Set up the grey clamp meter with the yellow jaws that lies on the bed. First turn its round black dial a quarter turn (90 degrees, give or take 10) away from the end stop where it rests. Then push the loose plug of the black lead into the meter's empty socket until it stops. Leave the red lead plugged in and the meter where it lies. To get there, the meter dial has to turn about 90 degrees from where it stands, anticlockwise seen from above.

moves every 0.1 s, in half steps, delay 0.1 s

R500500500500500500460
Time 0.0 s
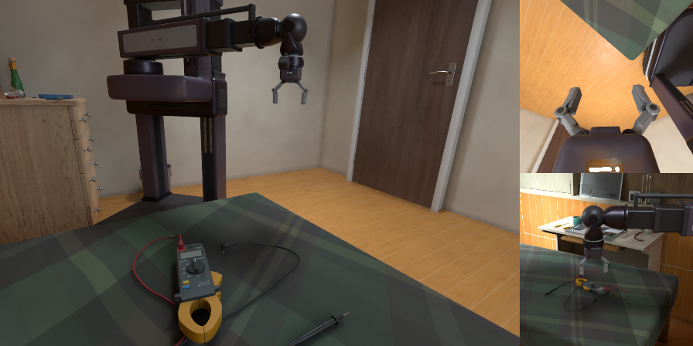C516 R522507445500600500403500525070e499458456

R493500487500498500460
R484500468500494500460
R472500444500490500463
R461500424500486500500
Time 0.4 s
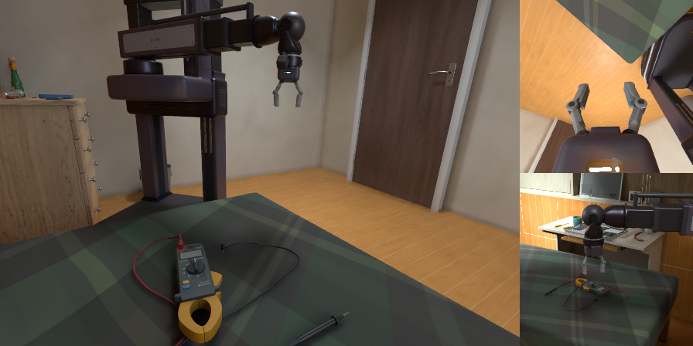C516 R520507440500600500402500522044e498458453

R451500405500482500500
R447500395500480500500
R445500387500480500500
R443500385499478501500
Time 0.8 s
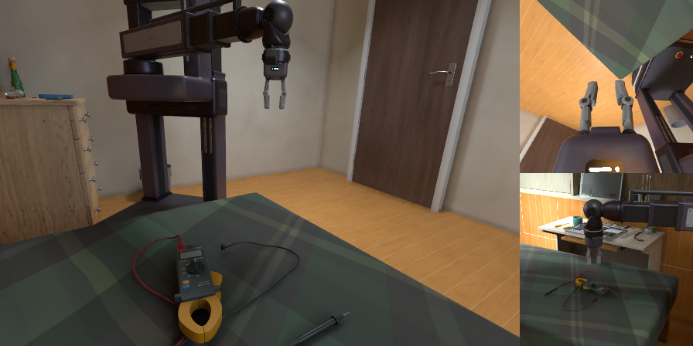C516 R509507419501600501400501509026e490458436

R442500387499478501500
R442500387499478501500
R443500385499480501500
R442500384499480501500
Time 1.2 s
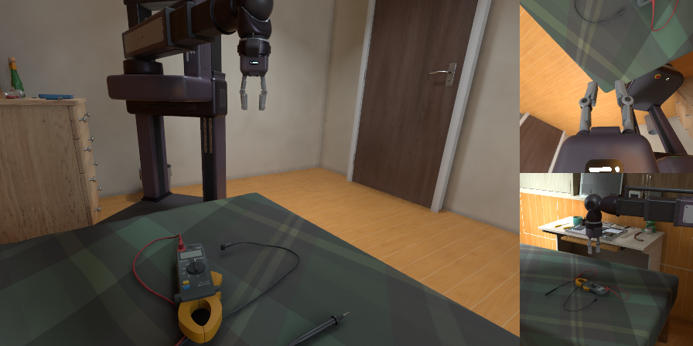C516 R496507393500600501400500492026e480458415

R443500385500478500500
R443500385500478500500
R446500394499480501500
R453500407499482501500
